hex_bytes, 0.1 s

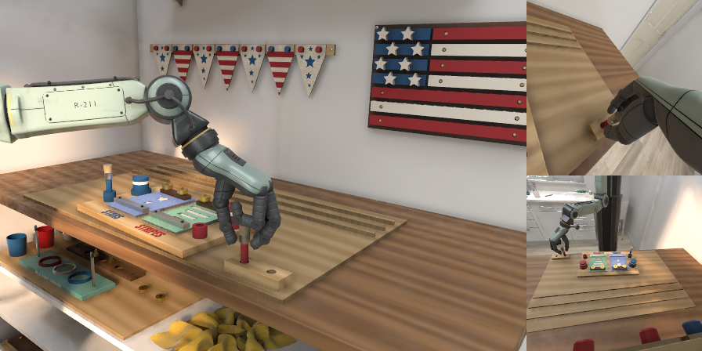R -26 302 770, 0 100 0, 99 0 -15, 25, tips 19 34 149, 31 78 150, 8 77 150, -13 48 80. Base. Camera 380, 0 24 97, 100 -2 0

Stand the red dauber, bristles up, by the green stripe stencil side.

800800800800800800D6480481A7F38008008007F77F67F4800800800800800800
